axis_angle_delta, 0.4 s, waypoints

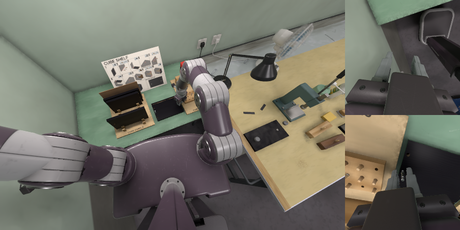R 486 -158 842, 2 0 -100, -61 79 -1, 20. L 125 435 1124, -1 0 -100, -26 -96 0, 45. Base. Camera 2 -10 1712, 41 -8 -91, -18 -98 0

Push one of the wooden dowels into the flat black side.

right position: 0.0 -0.1 2.1
left position: 0.0 0.0 0.0
base: 0.0 0.0 0.0
